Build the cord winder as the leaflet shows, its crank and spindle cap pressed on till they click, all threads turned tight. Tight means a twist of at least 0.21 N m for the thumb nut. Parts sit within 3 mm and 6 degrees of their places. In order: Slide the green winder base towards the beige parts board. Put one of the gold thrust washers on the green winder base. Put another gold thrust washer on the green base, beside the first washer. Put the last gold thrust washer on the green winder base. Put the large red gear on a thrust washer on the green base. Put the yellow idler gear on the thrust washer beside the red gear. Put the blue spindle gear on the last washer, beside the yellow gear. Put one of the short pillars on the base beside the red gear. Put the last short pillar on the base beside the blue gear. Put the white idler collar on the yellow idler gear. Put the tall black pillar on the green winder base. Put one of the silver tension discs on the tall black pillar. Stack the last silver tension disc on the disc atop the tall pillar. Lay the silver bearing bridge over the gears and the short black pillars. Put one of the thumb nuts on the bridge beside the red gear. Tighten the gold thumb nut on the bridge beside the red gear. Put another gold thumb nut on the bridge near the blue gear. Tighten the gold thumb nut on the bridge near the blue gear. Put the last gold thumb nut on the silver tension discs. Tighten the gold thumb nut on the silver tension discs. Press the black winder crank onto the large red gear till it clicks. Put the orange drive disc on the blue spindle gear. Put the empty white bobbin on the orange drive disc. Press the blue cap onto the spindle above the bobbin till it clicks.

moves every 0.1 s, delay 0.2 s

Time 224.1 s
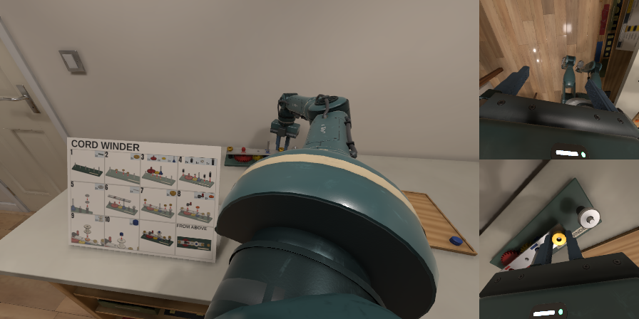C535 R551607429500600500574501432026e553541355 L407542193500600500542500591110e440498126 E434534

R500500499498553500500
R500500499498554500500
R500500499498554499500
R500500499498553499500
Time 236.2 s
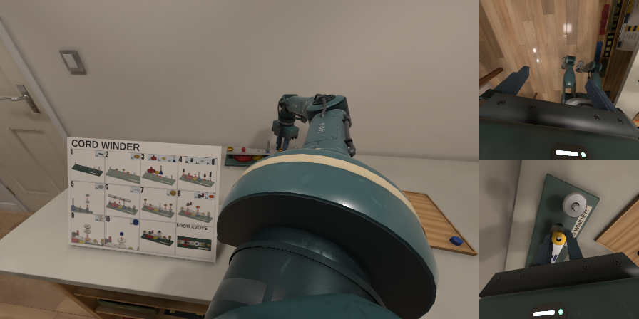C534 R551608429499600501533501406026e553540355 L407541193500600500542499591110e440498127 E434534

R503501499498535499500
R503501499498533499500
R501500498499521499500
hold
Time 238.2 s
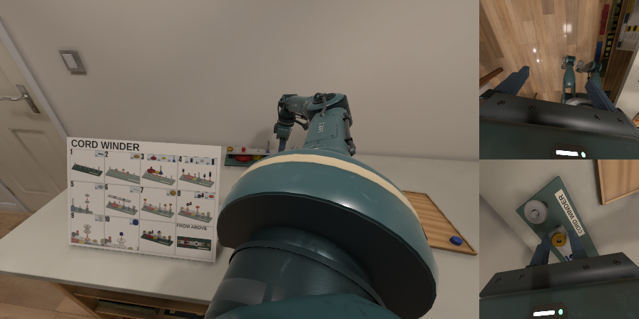C535 R551607429500600501462501408036e553539355 L407541193500600500542500591110e440498127 E434534

R503476490499499499505
R506482476499497497500
R509492461498495494500
R513501448498494493500
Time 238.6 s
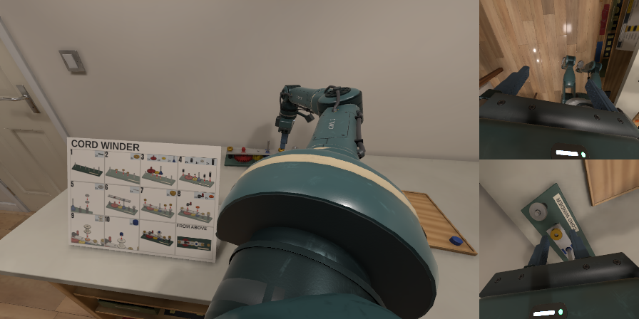C535 R553598423502600500464501407041e561532350 L407541193500600500542500591110e440498126 E434534

R515507440497494493500e530467464
R516508436497494492500e525470464
R516508436497493492500e518471465
R516508437497493492500e512472467
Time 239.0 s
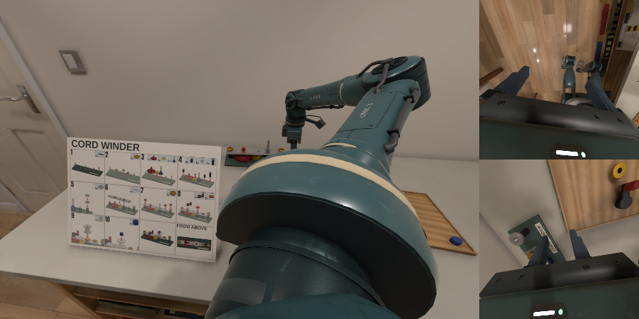C535 R560601394516599497473501404041e573517335 L407542193500600500542500591110e440498127 E434534

R515509438498494491500e508475469
R514512445498494492500e505480476
R512515454498495494500e502486484
R508518471499497496500
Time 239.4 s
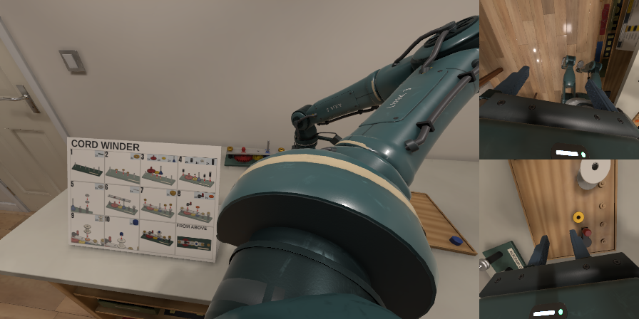C534 R565605371527596496482501402041e577506321 L407542193500600500542500591110e440498127 E434534

R503520486
R501517495
R500511499499500500500
R500505500
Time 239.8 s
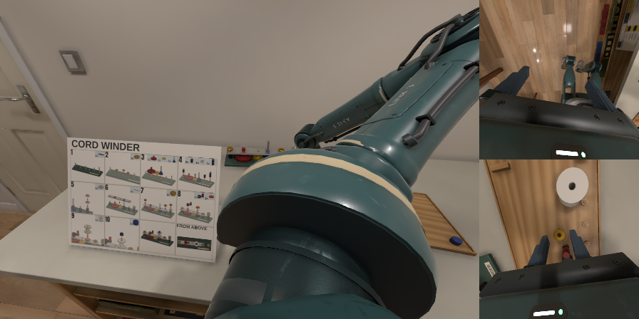C535 R567613362530595496484501401041e577505322 L407542193500600500542500591110e440498126 E434534

hold
hold
R500500500
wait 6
R500503502
R501506503
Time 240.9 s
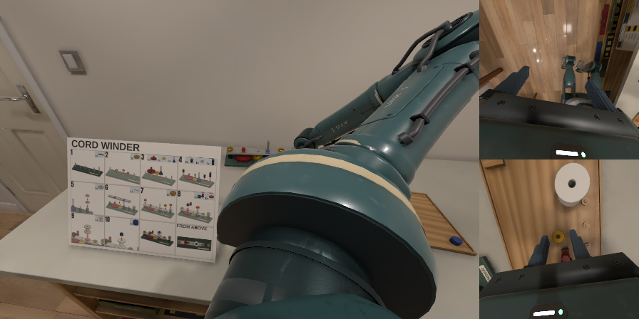C535 R567614362530595495484500401041e576506323 L407542193500600500542500591110e440498126 E434534

R501511503
R501513502500500500493
R501511501
R500508500500500500480
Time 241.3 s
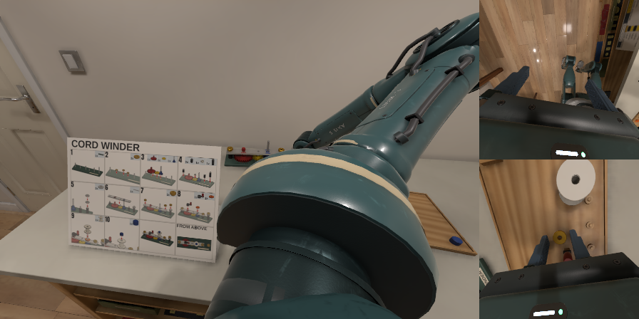C535 R568618363530595495484500401036e576509326 L407542193500600500542500591110e440498126 E434534

hold
hold
hold
R500500500
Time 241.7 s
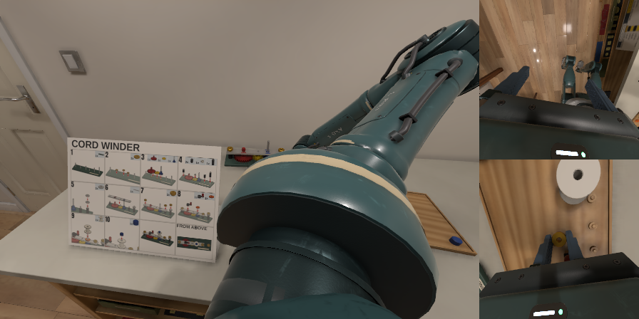C534 R568620363530595495484500401027e576509327 L407542193500600500542500591110e440498127 E434534

R500491500
R500479500500499500500e504491486
R500468501e505487480
R501462505500497500500e504485478
R501466514500490500500
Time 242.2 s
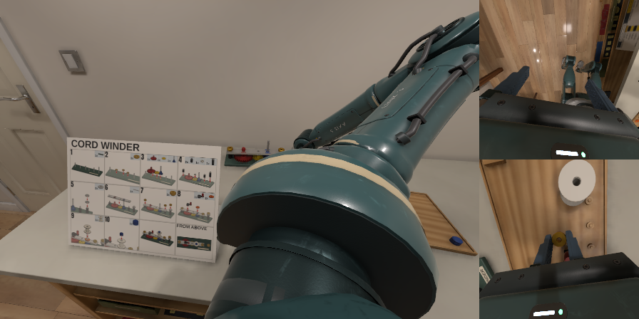C535 R568609364530595496486500401027e577506322 L407541193500600500542500591110e440498127 E434534

R500475524500482500500
R500484536500474500500
R499491543500469500500
R499494546501466500500
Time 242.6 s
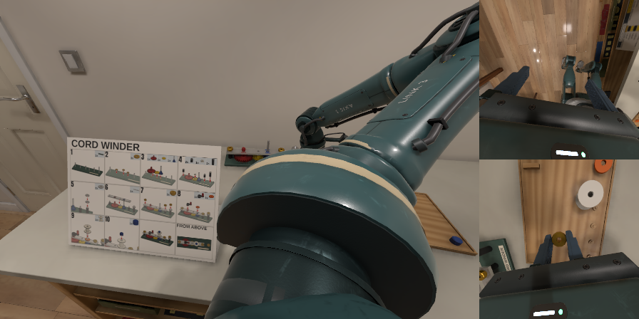C534 R568599376530595505518500402027e577503318 L407541193500600500542500591110e440498127 E434534

R499495547501465500500e504516511
R498494547501465500500e504519512
R497494546501465500500e502518512
R497493546501465500500e501520514
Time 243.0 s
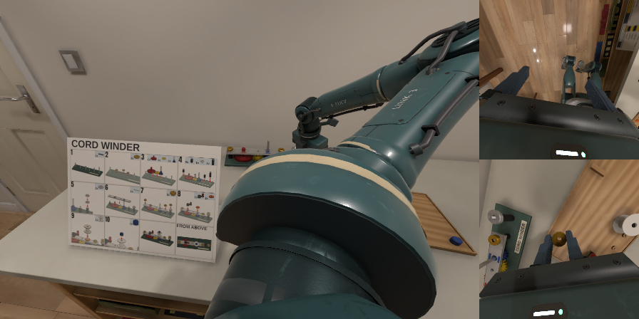C535 R568597394524595518560500420027e578510324 L407542193500600501542500591110e440498126 E434534

R498493546501465500500e500523516
R498494546501465501500e497525518
R497494544501466501500e494527521
R497496539501470500500
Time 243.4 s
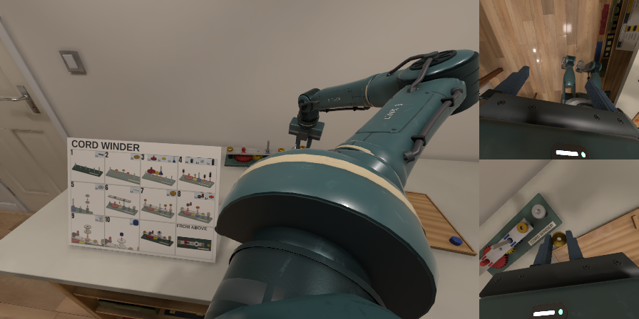C535 R567594417509595529595501468027e578520331 L407541193500600500542499591110e440498126 E434534

R497499532501474500500
R498504520501483500500
R499507510501492499500
R500507504500497499500
